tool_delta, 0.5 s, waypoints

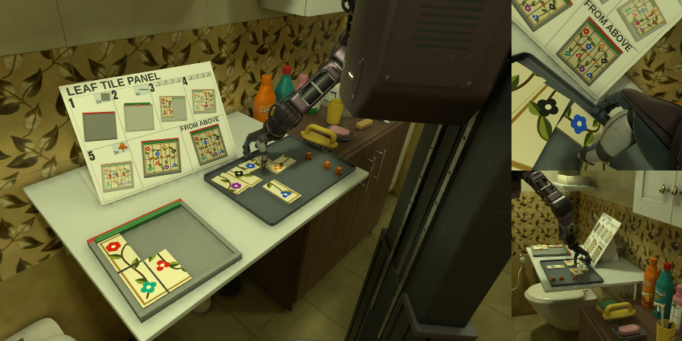R 28 547 889, 0 100 0, -66 0 75, 55, tips 13 5 105, 20 73 106, 5 74 105, -8 34 55, -18 33 50. Base. Camera 577, 3 55 83, 100 -5 0

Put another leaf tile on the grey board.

R503499513500500497501i500500500m500500500r500500500l500500500 B500500500
